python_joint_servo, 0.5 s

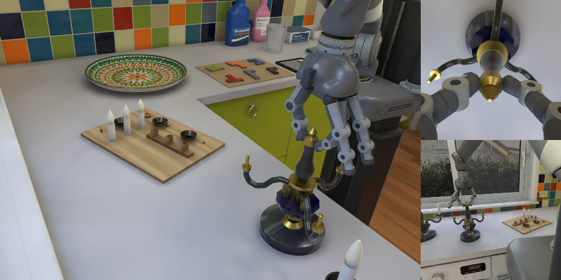R joints -33 28 7 83 -29 83 -84, 534 361 257, 1 -2 -100, -19 98 -2, 23, tips 0 -24 175, 30 107 170, 0 22 177, -30 108 170. Torso joints 834. Camera 1015 836 609, -40 -76 -50, -90 44 5
arm.servo_j([-0.570, 0.485, 0.129, 1.447, -0.505, 1.445, -1.466])
arm.gripper.move(0.023)
arm.move_thumb(0.000, -0.024, 0.175)
arm.move_index(0.030, 0.107, 0.170)
arm.move_middle(0.000, 0.022, 0.177)
arm.move_ring(-0.030, 0.108, 0.170)
torso.move(0.834)

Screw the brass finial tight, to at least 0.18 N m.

arm.servo_j([-0.690, 0.494, -0.052, 1.428, -0.409, 1.476, -0.490])
arm.gripper.move(0.008)
arm.move_thumb(0.000, -0.017, 0.173)
arm.move_index(0.030, 0.099, 0.175)
arm.move_middle(0.000, 0.008, 0.172)
arm.move_ring(-0.030, 0.101, 0.174)
